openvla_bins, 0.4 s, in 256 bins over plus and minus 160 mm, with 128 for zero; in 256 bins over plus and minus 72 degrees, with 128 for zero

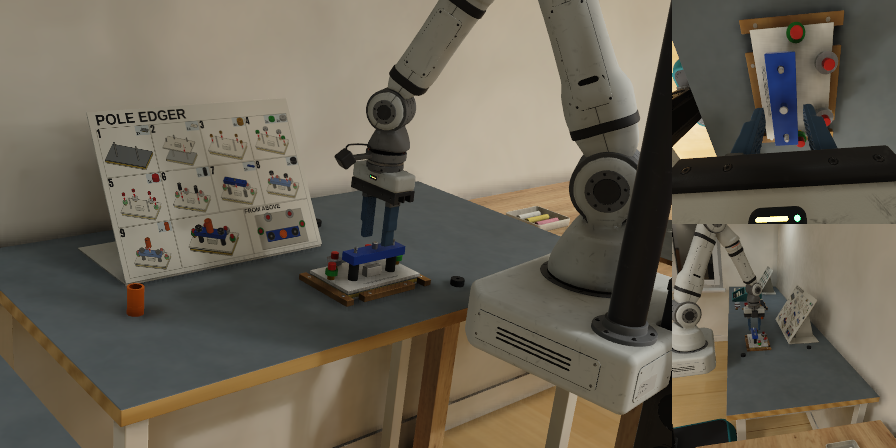R 72 18 1553, -9 94 32, -64 -30 71, 42. Base. Camera 614, 8 -94 -33

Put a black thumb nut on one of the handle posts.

157 118 131 126 91 120 90 128 128 128
